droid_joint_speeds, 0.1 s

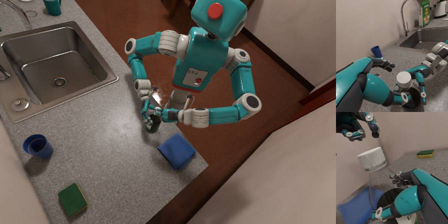R joints -35 42 2 132 19 -10 93, 277 -142 113, 47 84 -29, 88 -48 3, 58, tips 8 -5 82, 16 64 84, 3 62 84, -8 62 81, -20 61 72. L joints 88 14 -89 85 126 -45 -5, 286 -128 201, -52 -32 -79, -35 93 -14, 48, tips 10 -2 82, 15 -60 83, 4 -60 83, -7 -27 44, -14 -26 39. Torso joints 471. Camera 643 -200 787, -52 14 -85, -11 97 22

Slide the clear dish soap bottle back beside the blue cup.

[0.00, 0.00, 0.00, 0.00, 0.00, 0.00, 0.00, 0.33, 0.014, 0.000, 0.001, 0.000, 0.000, 0.000, 0.000, 0.000, 0.000, 0.000, 0.000, 0.000, 0.010, 0.010, -0.001, -0.26, 0.24, 0.03, 0.16, 0.16, 0.34, 0.46, 0.23, 0.000, 0.000, 0.000, 0.000, 0.000, 0.000, 0.000, 0.000, 0.000, 0.000, 0.000, 0.000, 0.000, 0.000, 0.000, 0.000]
